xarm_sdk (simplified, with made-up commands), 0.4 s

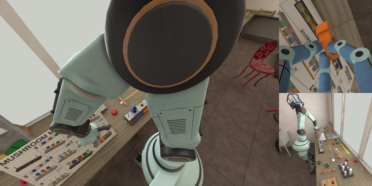R 270 228 190, 0 1 -100, -50 87 1, 6, tips 0 -12 146, 8 5 147, -11 5 147. Base. Camera 24 155 725, 44 -45 -78, -72 -70 0
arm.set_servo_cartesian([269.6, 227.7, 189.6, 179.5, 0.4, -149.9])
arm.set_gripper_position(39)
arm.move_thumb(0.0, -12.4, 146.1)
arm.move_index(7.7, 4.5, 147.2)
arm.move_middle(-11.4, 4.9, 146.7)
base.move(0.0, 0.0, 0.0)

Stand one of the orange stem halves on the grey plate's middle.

arm.set_servo_cartesian([293.1, 131.4, 202.7, 180.1, 0.1, -149.4])
arm.set_gripper_position(0)
arm.move_thumb(0.0, -8.6, 144.4)
arm.move_index(-5.8, -3.2, 138.5)
arm.move_middle(-6.3, 6.3, 144.9)
base.move(0.1, -0.1, 0.0)
